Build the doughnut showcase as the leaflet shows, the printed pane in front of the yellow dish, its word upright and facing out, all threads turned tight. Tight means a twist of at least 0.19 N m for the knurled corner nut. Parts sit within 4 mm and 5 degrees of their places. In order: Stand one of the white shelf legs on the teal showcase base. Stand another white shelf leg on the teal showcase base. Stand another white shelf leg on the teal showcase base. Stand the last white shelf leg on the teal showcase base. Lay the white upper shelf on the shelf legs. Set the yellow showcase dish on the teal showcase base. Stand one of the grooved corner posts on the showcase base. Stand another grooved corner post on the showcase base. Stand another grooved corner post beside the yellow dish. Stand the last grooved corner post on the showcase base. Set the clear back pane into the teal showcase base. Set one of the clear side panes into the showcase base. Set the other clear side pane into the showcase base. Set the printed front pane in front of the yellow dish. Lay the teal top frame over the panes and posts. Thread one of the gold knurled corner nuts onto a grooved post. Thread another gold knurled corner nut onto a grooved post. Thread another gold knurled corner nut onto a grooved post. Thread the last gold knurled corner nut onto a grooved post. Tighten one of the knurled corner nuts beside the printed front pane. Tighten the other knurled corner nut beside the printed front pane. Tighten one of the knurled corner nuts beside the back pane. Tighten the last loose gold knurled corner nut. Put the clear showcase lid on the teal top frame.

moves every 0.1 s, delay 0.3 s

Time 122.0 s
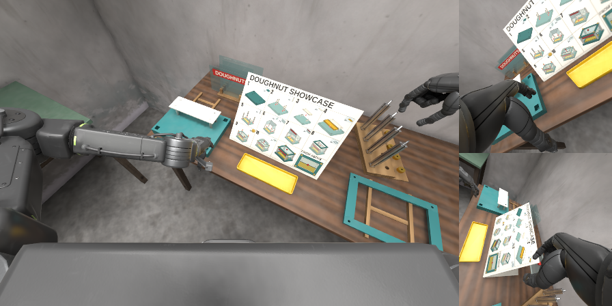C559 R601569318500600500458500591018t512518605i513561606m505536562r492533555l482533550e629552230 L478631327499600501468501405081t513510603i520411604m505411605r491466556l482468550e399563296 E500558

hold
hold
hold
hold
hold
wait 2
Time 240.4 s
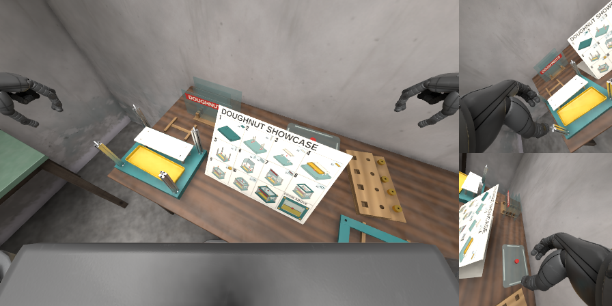C559 R602570318500600500457500591040t513513605i520566605m506565605r491534556l482533550e629549230 L397569318500600500458500409040t512487604i520435605m506435605r492466555l482467550e371542227 E500558

B514508425
B513508425
B512507430
B511507438
B510506449
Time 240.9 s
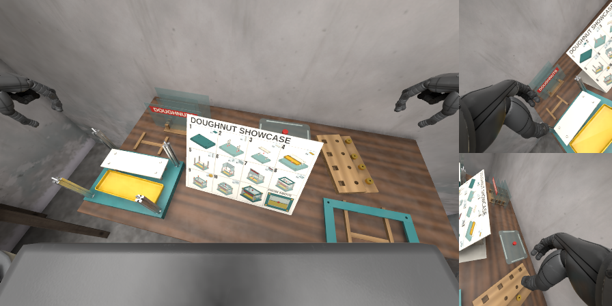C559 R602570318500600499458500591040t513513605i520566605m506565605r491534556l482533550e629549229 L397569318500600499458500409040t512487604i520435605m506435605r492466555l482467550e371542227 E500558

R500499499 B507504462
B504502477
hold
hold
hold
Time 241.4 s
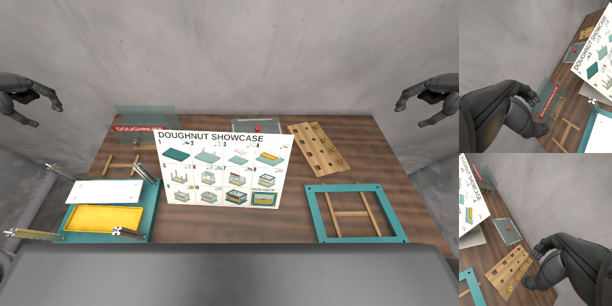C559 R602570318500600499458500591040t513513605i520566605m506565605r491534556l482533550e629549229 L397569317500600499458499409040t512487604i520435605m506435605r492466555l482467550e371542227 E500558

hold
hold
hold
hold
hold
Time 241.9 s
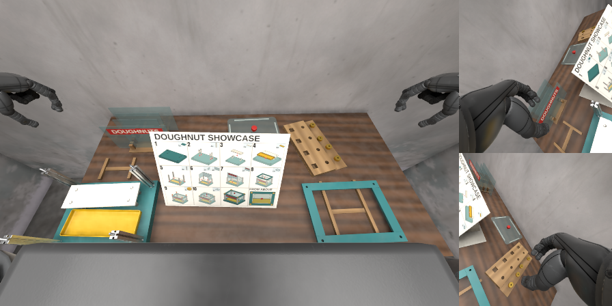C559 R602569318500600500458500591040t513513605i520566605m506565605r491534556l482533550e629549230 L397569318500600500458500409040t512487604i520435605m506435605r492466555l482467550e371542227 E500558

L501506510500498500500t500498500i500502500m500502500
L502513523500495500500t500493500i500507500m500507500
L504522539500493500500t500488500i500512500m500512500
L505528548500491500500t501495500i499502500m500502500
L507532554501490500500t501500500i500501500m500501500
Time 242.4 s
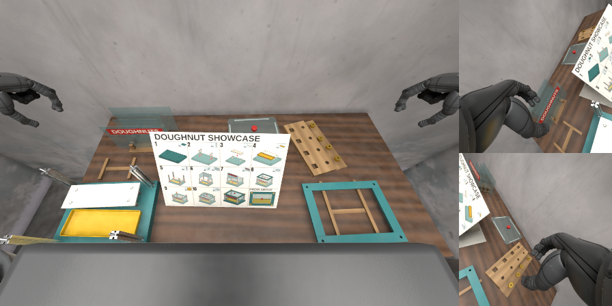C559 R602569318500600499457500591040t513513605i520566605m506565605r491534556l482533550e629549230 L397569318500600499458500409039t512487604i520435605m506435605r492466555l482467550e371542228 E500558

L507533555501489500500t500497500i500504500m500504500
L507534555501489501500t500495499i500504499m500504499
L507534554501489501500t501487497i499507499m499507498r500500498l500499498
L507535554501489501500t500497500i500502500m500502500r500501500l500499500
L507535554502489501500t500496499i500503500m500503500r500500499
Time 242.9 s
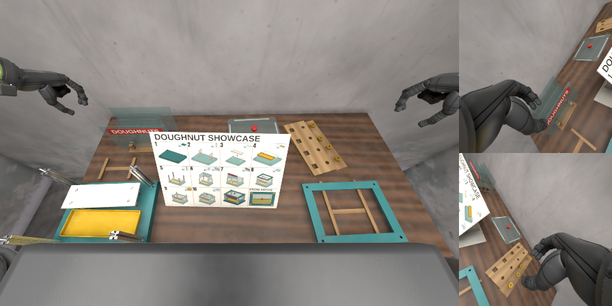C559 R602570318500600499458500591040t513513605i520566605m506565605r491534556l482533550e629549229 L399580337501600499469499405025t513480605i520442605m506442605r492466556l482467550e371547245 E500558

L507537553501489501500t499504501i500499500m500499501r500500501l500500501e520520549
L507538553501489501500i500499500e523518547
L507538552501489501500
L506540550502489501500
L505543546502489502500
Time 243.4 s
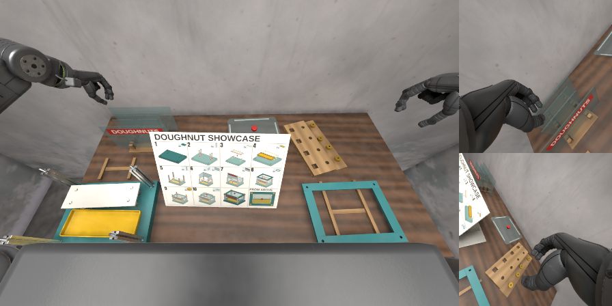C559 R602569318500600499458500591040t513513605i520566605m506565605r491534556l482533550e629549229 L402593357501600499482499402011t513471603i520448605m505448605r492467555l482467550e376556265 E500558

L505544539502490502500
L503541526501493501500
L502534514501496501500
L500522504
hold
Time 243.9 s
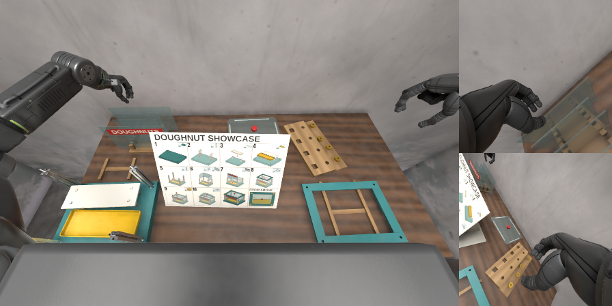C559 R602570318500600499458500591040t513513605i520566605m506565605r491534556l482533550e629549229 L404611379501600499499499400015t512475604i520447605m505447605r492466555l482467550e388564283 E500558

L499503499501499500500
hold
hold
hold
L499507500
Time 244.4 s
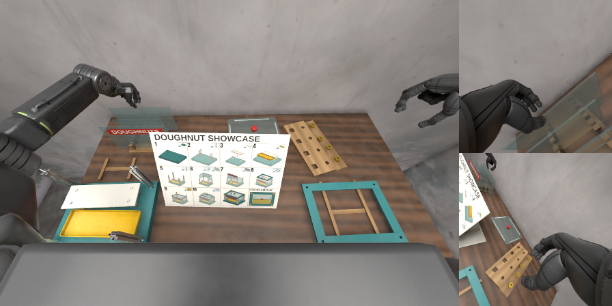C559 R602570318500600499457500591040t513513605i520566605m506565605r491534556l482533550e629549229 L405620383500600500502500400015t512475604i520447605m505447605r492466555l482467550e392568286 E500558

L500515500
L500520500
L500520500
L500514499
hold
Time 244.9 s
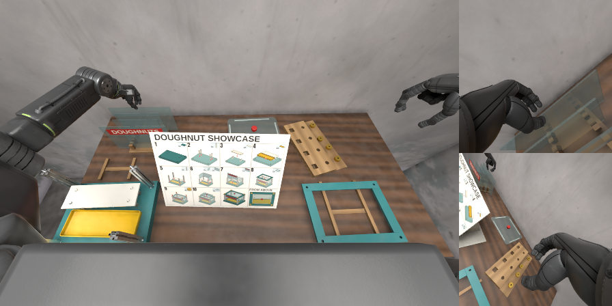C559 R602570318500600499457500591040t513513605i520566605m506565605r491534556l482533550e629549229 L405623383500600500503500400015t512475604i520447605m505447605r492466555l482467550e392569287 E500558

hold
hold
hold
Lt500496500i500504500m500505500
hold
Li500504500m500505500
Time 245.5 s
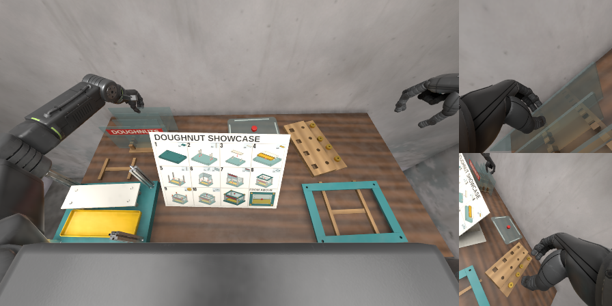C559 R602570318500600499457500591040t513513605i520566605m506565605r491534556l482533550e629549229 L405628383500600500503500400015t512475604i520447605m505447605r492466555l482467550e393571287 E500558

Lt500497500i500504500m500505500
Lt500497500i500504500m500505500
Li500504500m500505500
Lt500497500i500505500m500504500
Lt500501500i500503500m500501499
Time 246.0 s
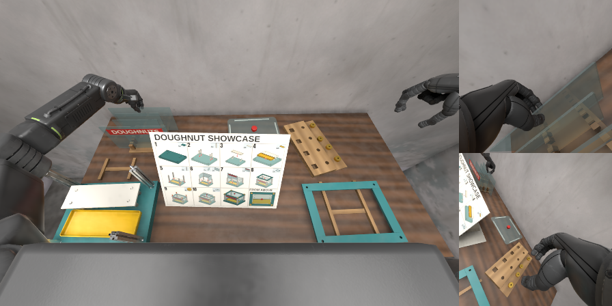C559 R602570318499600499457500591040t513513605i520566605m506565605r491534556l482533550e629549229 L405628383500600500503500400005t513470604i520452605m505453605r492466555l482467550e393571287 E500558

Lt501494498i499502499m500503498r500500499
Lt501487495i499503497m500505496r500500498l500500498
Lt502483493i498505497m499507496l501500498
Lt502485494r500500497
L500494499m499508496l501500498
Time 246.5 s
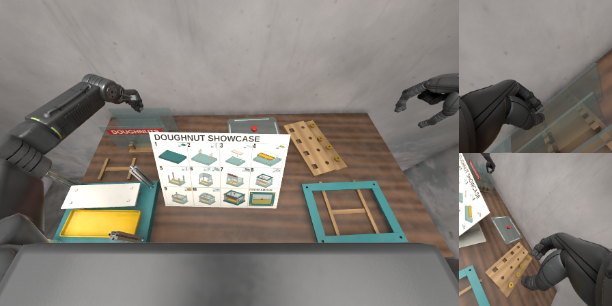C559 R602570318499600499457500591040t513513605i520566605m506565605r491534556l482533550e629549229 L405628383500600500503500400000t513469604i520456605m505456605r492466555l482467550e393571287 E500558

L500486499i499506498r500500498
L500477499t502487495r500500498l500500498
L500470499r500500498l500500498
L500461498e493483499
L500451499r500500498l500500498e493478500
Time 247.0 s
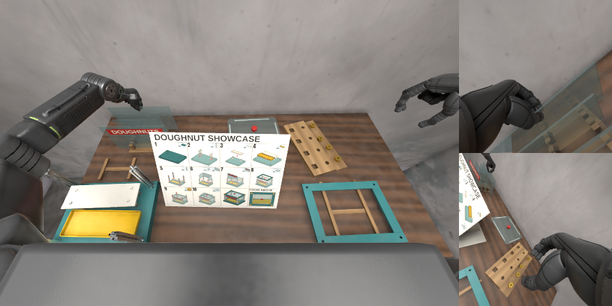C559 R602570318500600499457500591040t513513605i520566605m506565605r491534556l482533550e629549229 L405626383500600500503500400000t513467603i519456605m505456605r492466552l483467547e393571287 E500558

L500442499
L500436499
L499434496
L498435491t501486495r500499499l500499499
L496441479
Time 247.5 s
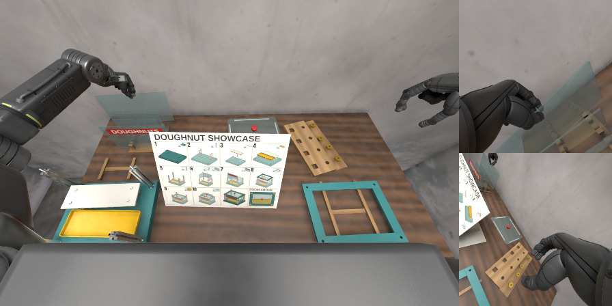C559 R602569318500600499458500591040t513513605i520566605m506565605r491534556l482533550e629549229 L405608383500600500503500400000t513467604i519456605m505457605r492467549l482467544e390564286 E500558

L493451464
L490462450
L488470441t500487495m500507497r500499499l500499500
L488476437
L487480435
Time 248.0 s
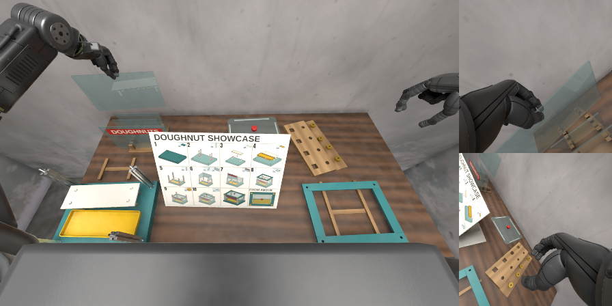C559 R602570318499600499457500591040t513513605i520566605m506565605r491534556l482533550e629549228 L404584376500600501503501400000t513467604i519456605m505457605r492466548l482466543e386555283 E500558

L488482434499499499500
L487484434
L488486433
L487488433
L488490433
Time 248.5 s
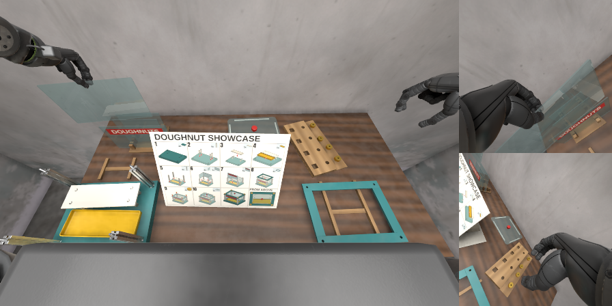C559 R602569318499600499457500591040t513513605i520566605m506565605r491534556l482533550e629549229 L399575352500600501503501400000t513467604i519456605m506457605r492465547l482465543e375551262 E500558

L488493433e500484430
L488497434e505489429
L488503435
L490511446
L494520464
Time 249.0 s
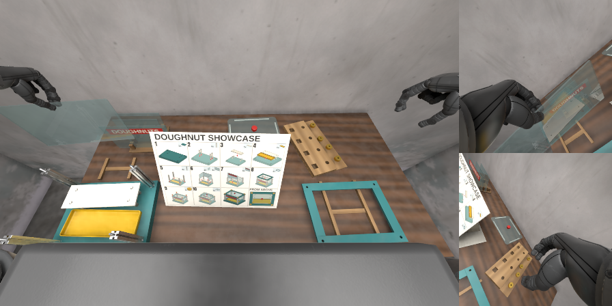C559 R602569318499600499457500591040t513513605i520566605m506565605r491534556l482533550e629549229 L394571325500600501504501400000t513467604i519456605m506457605r492465547l482465543e371544235 E500558

L497520482
L499514493
hold
hold
hold
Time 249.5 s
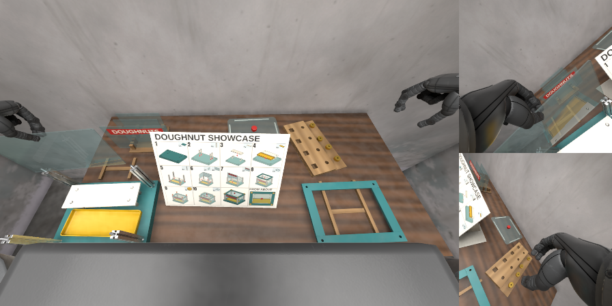C559 R602570318500600499457500591040t513513605i520566605m506565605r491534556l482533550e629549230 L391577309500600501504501400000t513467604i519456605m506457605r492465547l482465543e375542213 E500558

hold
hold
L500499500502502501500
L500500500505504502500
L501503500506505502500i499505498m499508496r499499500
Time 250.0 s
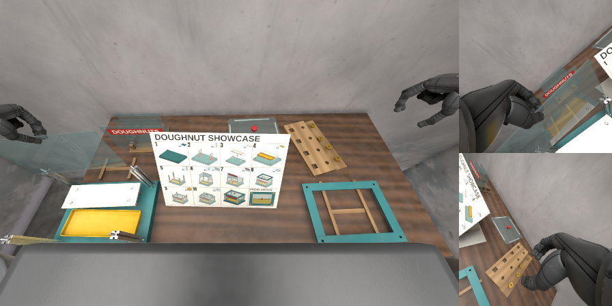C559 R602570318500600499457500591040t513513605i520566605m506565605r491534556l482533550e629549230 L391578308500600500504500400000t513467604i519456605m506457605r492465547l482465543e375541212 E500558

L501508499506505502500
L501512499
L500514499
L500511499
hold
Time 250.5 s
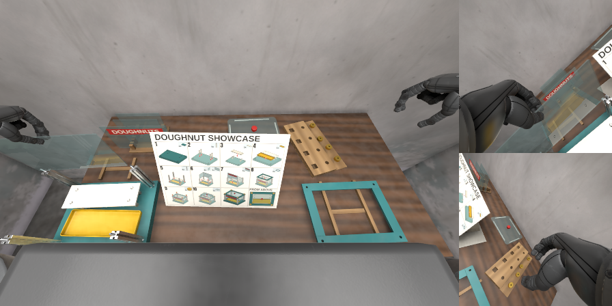C559 R602570318500600499458500591040t513513605i520566605m506565605r491534556l482533550e629549230 L391579309498600506498506400000t513467604i519455605m506457605r491464547l482465543e376542210 E500558

hold
hold
hold
L500499499501501500500
L500499500501501501500
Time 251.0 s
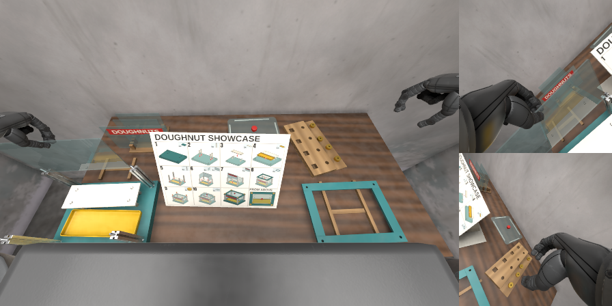C559 R602570318500600499457500591040t513513605i520566605m506565605r491534556l482533550e629549229 L391583309498600507497507400000t513467604i519455605m506457605r491464547l482465543e376541209 E500558

L500499500501501501500
L501499499501501501500
Lm499508495
hold
hold
L499500499
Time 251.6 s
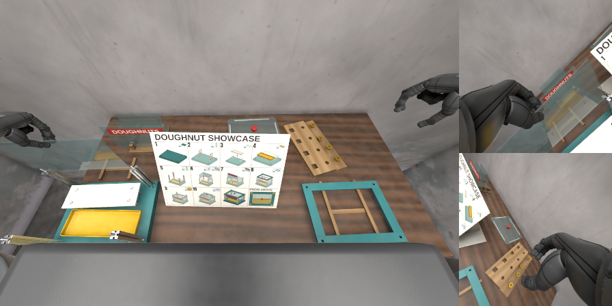C559 R602570318500600499457500591040t513513605i520566605m506565605r491534556l482533550e629549229 L391583309497600508496508400000t513467604i519455605m506457605r491464547l482465543e376541209 E500558

L499501500
L500503500
L500504500
L500505499
L500505499
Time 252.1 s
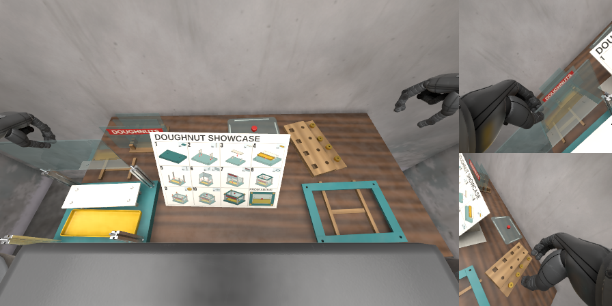C559 R602570318500600499457500591040t513513605i520566605m506565605r491534556l482533550e629549229 L391583309497600509496508400000t513467604i519456605m507457605r491464547l482465543e376541209 E500558

L500505499
L500505499i500504498m498509494
L501504499
L501503499
L501498499
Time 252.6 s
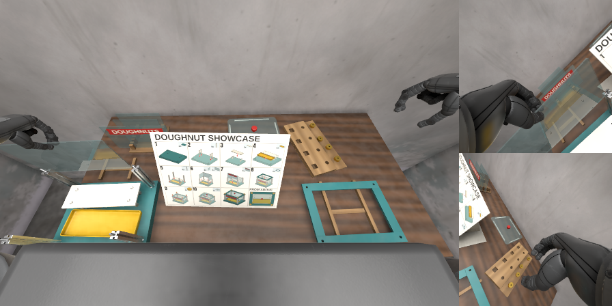C559 R602570318500600499457500591040t513513605i520566605m506565605r491534556l482533550e629549230 L391585309497600509496508400000t513467604i519456605m507457605r491464547l482465543e376541209 E500558

Lt500486494i499503499
L502498500
hold
hold
hold
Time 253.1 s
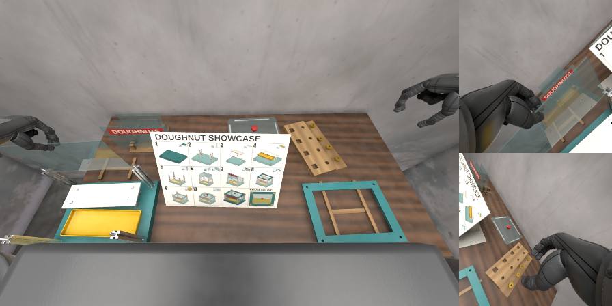C559 R602570318500600499457500591040t513513605i520566605m506565605r491534556l482533550e629549230 L391586309497600509496508400000t513467604i520456605m507457604r491464547l482465543e376541209 E500558

L501510499499500501500
L502521499499501502500
L502534499
L503543499t504486495m497509496
L504547500t507485495m497508496
L505549499t508484494m499507497
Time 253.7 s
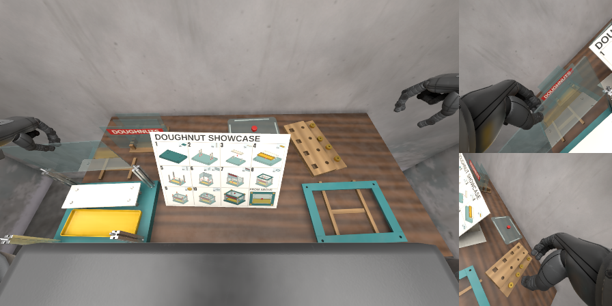C559 R602570318500600499457500591040t513513605i520566605m506565605r491534556l482533550e629549230 L390587309497600508496508400000t512467603i520455605m507457604r491464547l482465543e376541209 E500558

L504549499m501504498e495509512
L503553498t503485495i498506498m501505498
L498498504500500500500
L498502505i499503499
Lt502480493
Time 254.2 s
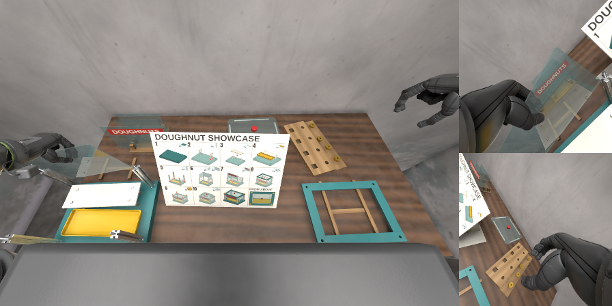C558 R602570319499600500457500591040t513513605i520566605m506565605r491534556l482533550e629549230 L390601310495599509495509400000t512469604i520457604m504459603r491464545l481465543e375541213 E500558

L498502503
hold
hold
L499502502t501481493
hold
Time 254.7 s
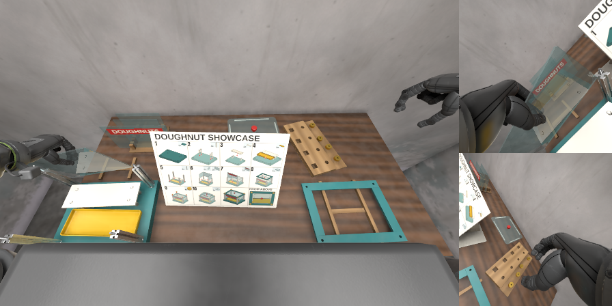C558 R602570318499600500457500591040t513513605i520566605m506565605r491534556l482533550e629549230 L390602309494600507494507400000t513472605i519460603m504462603r491464544l481465543e375541213 E500558

L499501501
L499501500
L499500500
L499500499
L499499499t501479492i499504498m500504497
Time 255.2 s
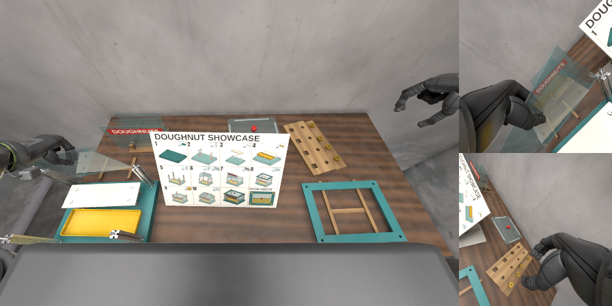C558 R602570318499600500457500591040t513513605i520566605m506565605r491534556l482533550e629549230 L390602309494600508495507400000t513472605i519460603m504462603r491464544l481465543e375541212 E500558

L499494499t501478491i499506497m500506496
L498488499t501477490i498508496m500507495
L499483499
L499481499t500478491m499508496
L500481499
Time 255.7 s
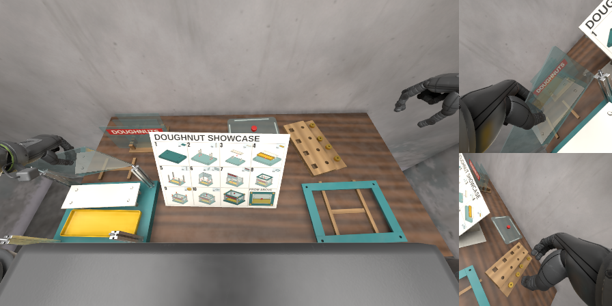C559 R602570318499600499457500591040t513513605i520566605m506565605r491534556l482533550e629549229 L390601308494600508495507400000t514470605i519458604m505461603r491464545l481465543e375541211 E500558

L500483499i499509496
L500488499
L500493499
hold
hold
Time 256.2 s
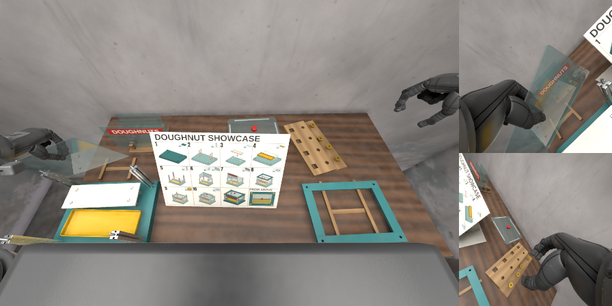C559 R602570318500600499457500591040t513513605i520566605m506565605r491534556l482533550e629549230 L390595308495600508495508400000t514470605i518458604m506461604r491464547l481465543e376540209 E500558

hold
hold
hold
hold
L499500499
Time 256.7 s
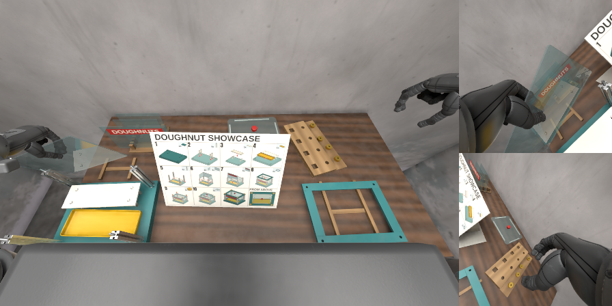C559 R602570318500600499457500591040t513513605i520566605m506565605r491534556l482533550e629549230 L390593308495600508495508400000t514470605i519459604m506461604r491464547l481465543e376539209 E500558

hold
hold
hold
L502491500498501503500
L505484501496502507500t499478491i498508496m498508494
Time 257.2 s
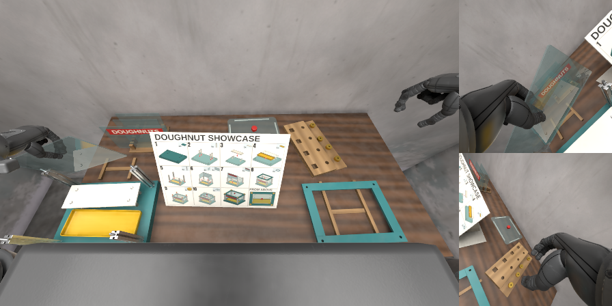C559 R602570318500600499457500591040t513513605i520566605m506565605r491534556l482533550e629549230 L390593308495600508495508400000t514470605i519459604m506461604r491464547l481465543e376539209 E500558

L509481502494503511500
L512485503492503515500
L513489504490504517500
L513492504490504518500
L513494504490504517500
L511495503492503515500
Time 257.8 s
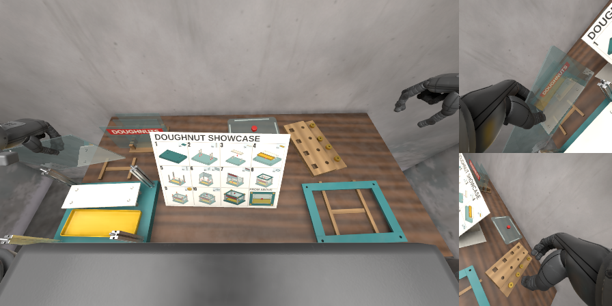C559 R602570318500600499458500591040t513513605i520566605m506565605r491534556l482533550e629549230 L391588309485599503492502400000t514470605i520459604m505461603r491464547l481465543e375539213 E500558

L508497501494502511500
hold
hold
hold
hold
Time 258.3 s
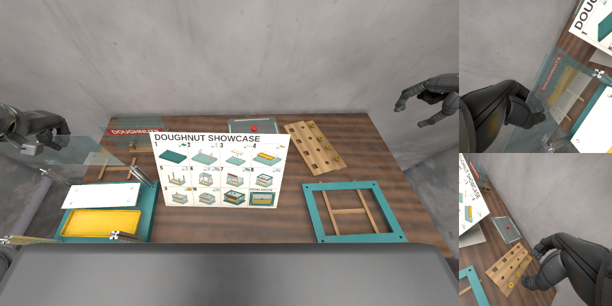C559 R602570318500600499458500591040t513513605i520566605m506565605r491534556l482533550e629549229 L395586310463593492488486402000t514470605i520459604m505461603r491464547l481465543e371541225 E500558

L500499499
L501500499500497501500
L502503500499493503500
L503507500499491505500
L503511499499493505500
L503510499
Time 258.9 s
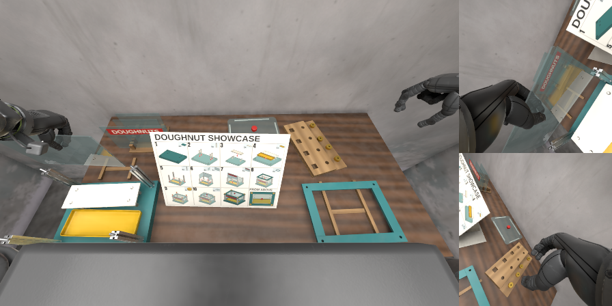C559 R602570318500600499457500591040t513513605i520566605m506565605r491534556l482533550e629549229 L396586310461591490489485402000t514470605i520459604m505461603r491464547l481465543e371541227 E500558

L502507498
L501502498500499501500
hold
hold
hold
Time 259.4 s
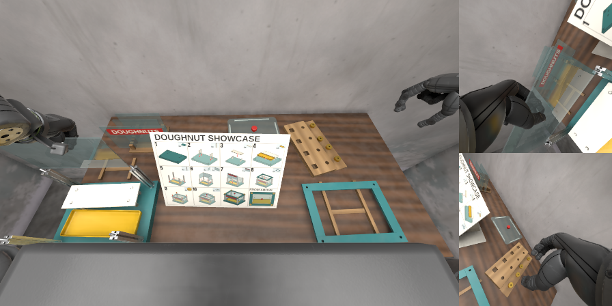C559 R602570318500600499457500591040t513513605i520566605m506565605r491534556l482533550e629549229 L397589310457589486498483401000t514470605i520459604m505461603r491464547l481465543e371543232 E500558

L500500499
L500501499
L500504499
L499505500499500500500
L499506500
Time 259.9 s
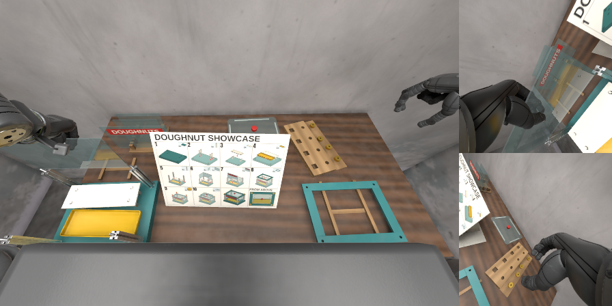C559 R602570318500600499458500591040t513513605i520566605m506565605r491534556l482533550e629549229 L397590310457589486499483401000t514470605i520459604m505461603r491464547l481465543e371543232 E500558

L500506499
L500506499
L500506499
L499506499501500499500
L499506499
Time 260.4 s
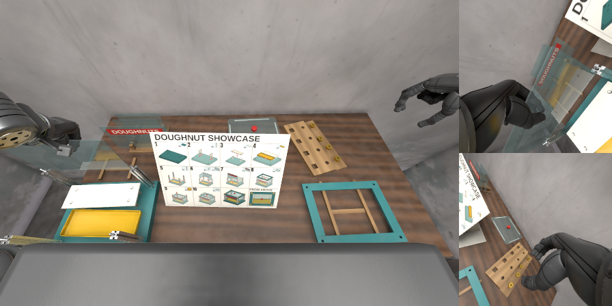C559 R602570318500600499457500591040t513513605i520566605m506565605r491534556l482533550e629549229 L397592310457589485499482402000t514470605i520459604m505461603r491464547l481465543e371543233 E500558

L499506498500500499500
L499506498500500499500
L499505498500500499500
L499503499
hold
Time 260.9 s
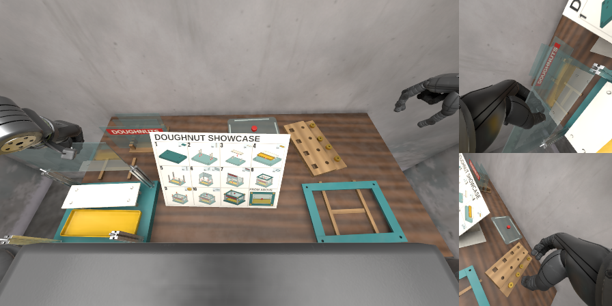C559 R602570318500600499457500591040t513513605i520566605m506565605r491534556l482533550e629549229 L396595310458589485498483402000t514470605i520459604m505461603r491464547l481465543e371543233 E500558

hold
hold
L499507499500500499500
L498516498
L498528498
L499536498500500499500
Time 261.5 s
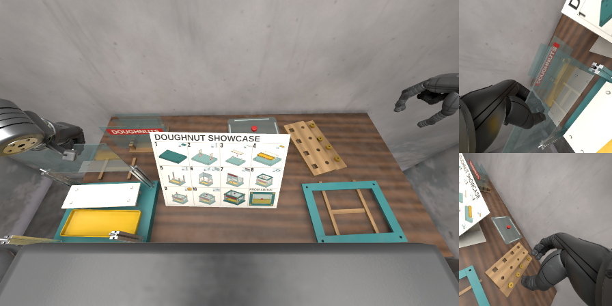C559 R602570318500600499457500591040t513513605i520566605m506565605r491534556l482533550e629549229 L396596310459590485498483402000t514470605i520459604m505461603r491464547l481465543e371543232 E500558

L500541499
L500543499
L501544499
L500543498t500479491i497508496m499509494
L501541498
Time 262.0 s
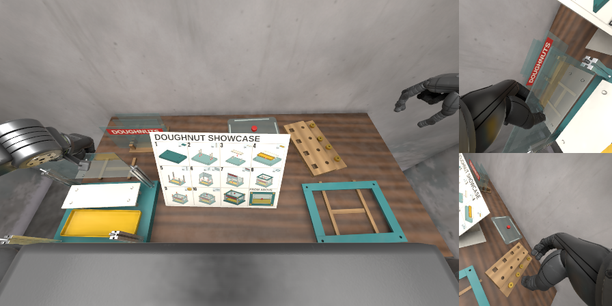C559 R602570318500600499457500591040t513513605i520566605m506565605r491534556l482533550e629549229 L396609310460590485498482402000t514470605i520459604m505461603r491464547l481465543e370544234 E500558

L500536498
L501527499
L501519499
hold
L500504498
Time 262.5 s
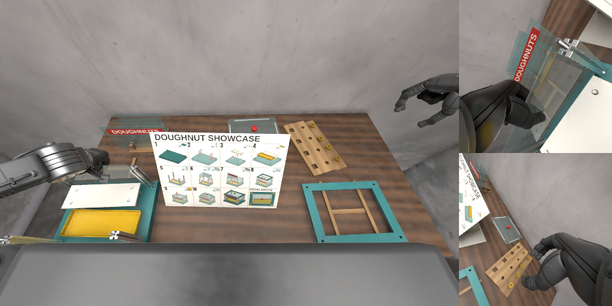C559 R602570318500600499457500591040t513513605i520566605m506565605r491534556l482533550e629549229 L395626310460590485498482402000t514470605i520459604m505461603r491464547l481465543e370549240 E500558

hold
hold
hold
Lt499484494i498507497m499507496
Lt500494499i499502499m500502499
